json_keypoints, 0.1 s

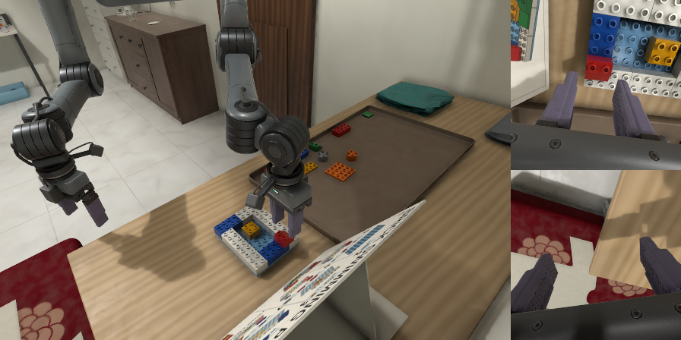R 483 -180 79, 0 0 -100, 50 87 -1, 94. L 593 284 79, 0 0 -100, -85 -53 0, 41. Base. Camera 1018 210 560, -79 3 -61, 10 99 -7
{"right": {"points": [483.9, -179.8, 198.5, 454.9, -229.6, 78.8, 511.9, -130.9, 78.2]}, "left": {"points": [592.7, 283.3, 199.2, 566.7, 267.2, 79.2, 618.7, 299.9, 79.2]}, "base": [0.0, 0.0, 0.000]}

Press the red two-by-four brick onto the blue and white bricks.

{"right": {"points": [483.2, -179.6, 198.4, 454.2, -229.4, 78.7, 511.2, -130.7, 78.1]}, "left": {"points": [576.1, 318.5, 205.6, 544.2, 306.4, 85.6, 608.1, 331.0, 85.6]}}
